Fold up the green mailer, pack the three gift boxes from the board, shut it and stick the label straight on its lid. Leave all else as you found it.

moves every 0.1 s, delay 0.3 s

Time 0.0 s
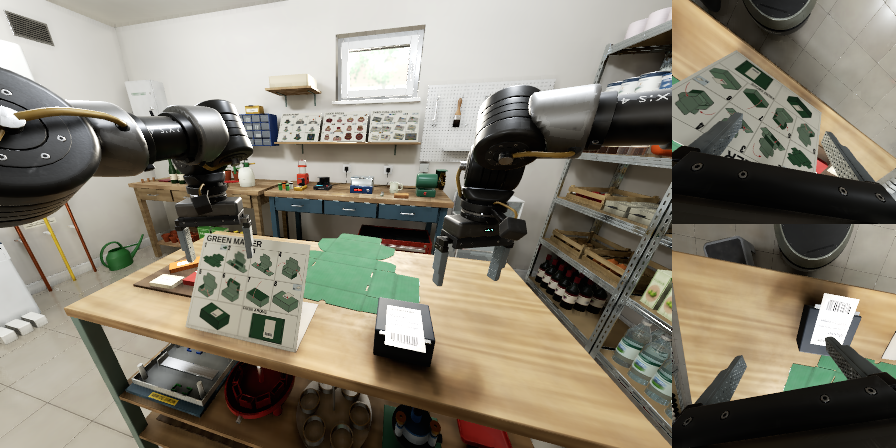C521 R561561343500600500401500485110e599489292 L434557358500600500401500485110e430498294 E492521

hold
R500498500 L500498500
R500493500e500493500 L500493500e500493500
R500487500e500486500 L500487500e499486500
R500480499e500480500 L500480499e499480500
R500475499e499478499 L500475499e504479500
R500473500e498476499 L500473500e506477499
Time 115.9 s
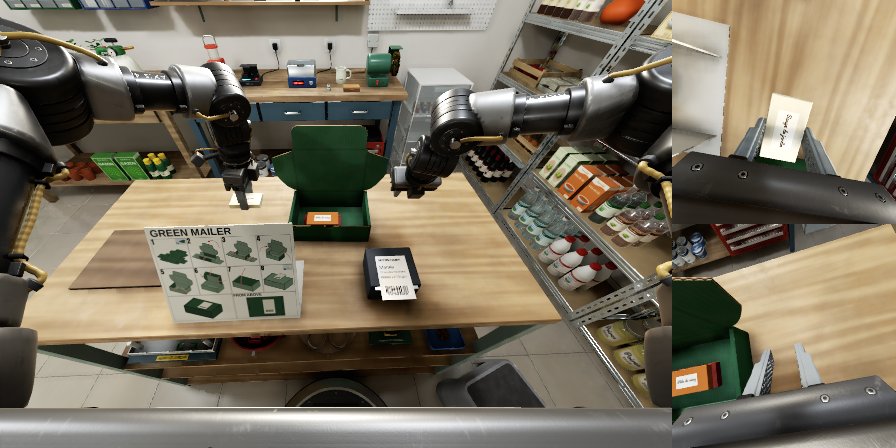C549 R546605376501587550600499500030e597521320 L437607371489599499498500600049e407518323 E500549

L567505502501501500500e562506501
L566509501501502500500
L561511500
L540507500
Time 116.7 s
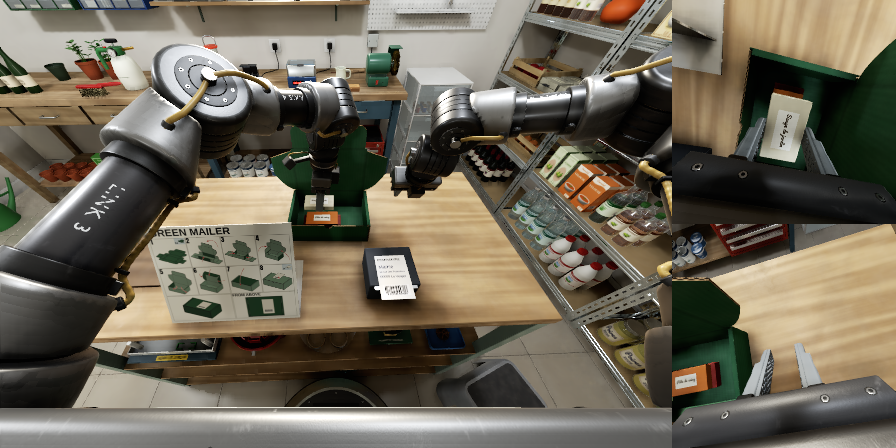C549 R545605376500587550600500500030e596521320 L485611373489599500501500600049e454525325 E500549

hold
hold
hold
hold
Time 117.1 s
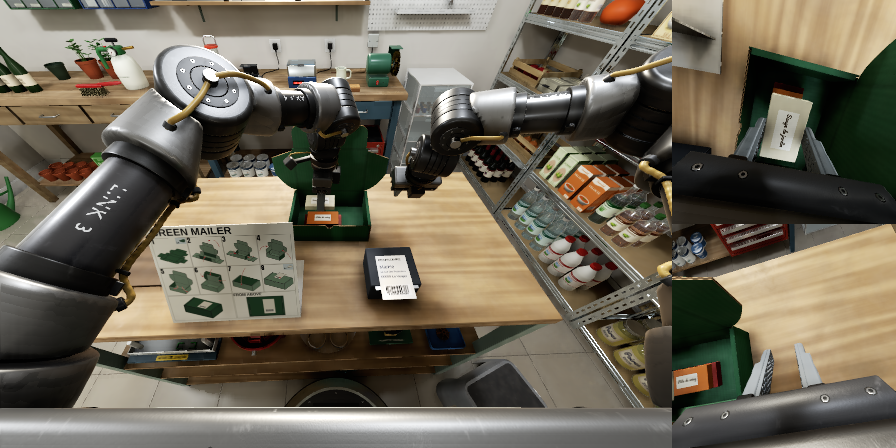C549 R546604376501587550600499500030e597521320 L486611373490599500501500600049e456525326 E500549

L498499500
hold
hold
hold
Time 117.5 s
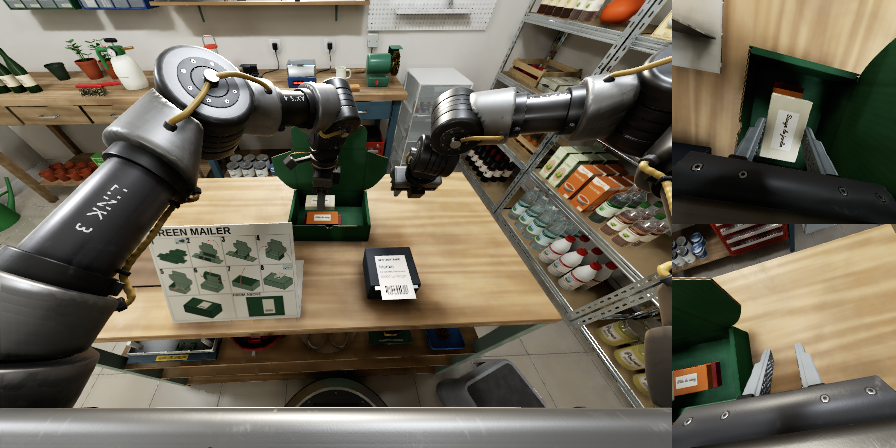C549 R546604376501587550600499500030e597521320 L486611373490599500501500600049e455525326 E500549

L501515500
L501529500
L502533499
L501524501500500500500
L501516500
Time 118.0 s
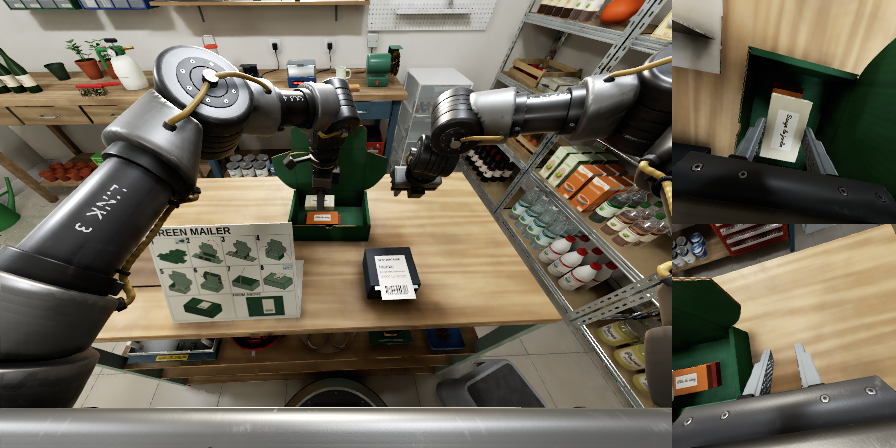C549 R546604376501587550600499500030e597521320 L485612373490599500501500600049e455526326 E500549

L500510499
L500506499
L500505500500500500514
hold
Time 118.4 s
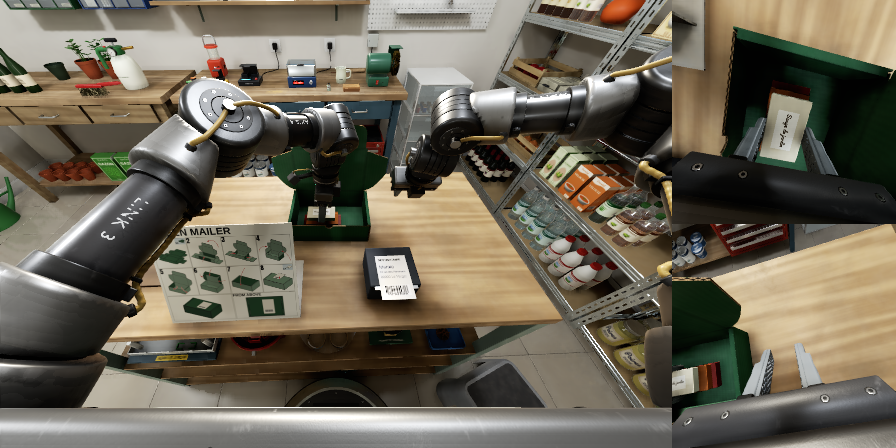C549 R546605376501587550600499500030e597521320 L486624373490599499501501600049e456534327 E500549

hold
hold
hold
hold
